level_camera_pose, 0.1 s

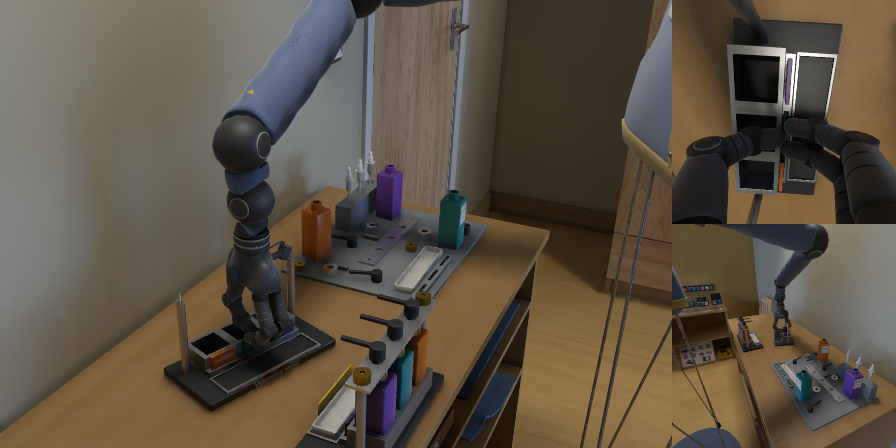R -138 786 1188, -2 100 3, 69 3 -72, 0, tips 0 -11 159, 15 9 160, -15 9 160. Base. Camera 841, 0 43 90, 100 -1 0
R466697547498600503569503428000t500500500i500500500m500500500 B500500500

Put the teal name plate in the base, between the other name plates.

R466696547t500499500i500502500m500502500
